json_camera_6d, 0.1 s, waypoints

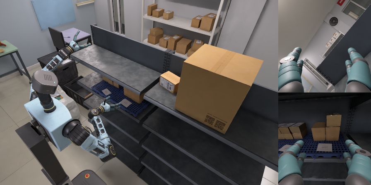R -210 82 1438, 58 -35 74, 80 43 -42, 104, tips 18 -60 131, 19 60 132, -19 60 132, -19 -60 131. L -473 -461 1475, 66 -69 29, 60 72 36, 112, tips 18 66 131, 19 -66 131, -19 -66 131, -19 66 131. Base. Camera 1161, 1 -76 -65
{"right": {"position": [-0.210, 0.082, 1.438], "rotation": [0.172, -0.835, -0.524, 0.798, 0.430, -0.423], "gripper": 0.104, "thumb": [0.018, -0.060, 0.131], "index": [0.019, 0.060, 0.132], "middle": [-0.019, 0.060, 0.132], "ring": [-0.019, -0.060, 0.131]}, "left": {"position": [-0.473, -0.461, 1.475], "rotation": [0.460, 0.062, -0.886, 0.597, 0.716, 0.360], "gripper": 0.112, "thumb": [0.018, 0.066, 0.131], "index": [0.019, -0.066, 0.131], "middle": [-0.019, -0.066, 0.131], "ring": [-0.019, 0.066, 0.131]}, "base": [0.000, 0.000, 0.000]}

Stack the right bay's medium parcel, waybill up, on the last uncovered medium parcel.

{"right": {"position": [-0.211, 0.082, 1.438], "rotation": [0.171, -0.835, -0.523, 0.798, 0.429, -0.422], "gripper": 0.105, "thumb": [0.018, -0.060, 0.131], "index": [0.019, 0.061, 0.132], "middle": [-0.019, 0.060, 0.132], "ring": [-0.019, -0.061, 0.131]}, "left": {"position": [-0.464, -0.450, 1.457], "rotation": [0.529, -0.080, -0.845, 0.463, 0.861, 0.209], "gripper": 0.112, "thumb": [0.018, 0.066, 0.131], "index": [0.019, -0.066, 0.131], "middle": [-0.019, -0.067, 0.131], "ring": [-0.019, 0.066, 0.131]}, "base": [0.000, 0.000, -0.001]}
